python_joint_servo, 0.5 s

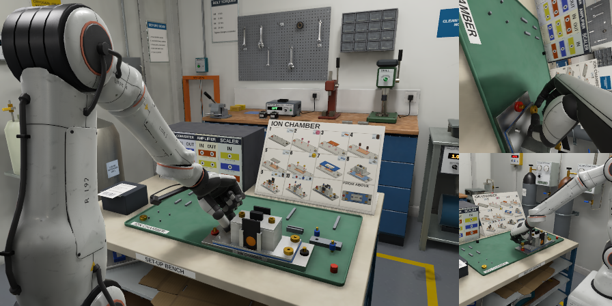R joints -12 5 127 -80 27 40, 603 -1 33, 11 -53 -84, 96 28 -5, 4, tips 22 48 154, 25 85 155, 9 62 96, -14 57 86, -30 57 78. Torso joints 439. Base. Camera -169 -343 491, 88 40 -27, 40 -91 -3
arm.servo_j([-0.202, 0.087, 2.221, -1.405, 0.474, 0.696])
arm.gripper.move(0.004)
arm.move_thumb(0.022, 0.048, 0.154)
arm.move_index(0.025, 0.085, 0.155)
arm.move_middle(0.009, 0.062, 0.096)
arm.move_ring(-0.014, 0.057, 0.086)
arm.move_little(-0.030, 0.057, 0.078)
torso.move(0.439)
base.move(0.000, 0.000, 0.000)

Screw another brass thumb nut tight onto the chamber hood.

arm.servo_j([-0.279, 0.176, 2.109, -1.364, 0.779, 0.745])
arm.gripper.move(0.000)
arm.move_thumb(0.026, 0.063, 0.147)
arm.move_index(0.028, 0.073, 0.149)
arm.move_middle(0.009, 0.063, 0.090)
arm.move_ring(-0.015, 0.060, 0.080)
arm.move_little(-0.030, 0.059, 0.073)
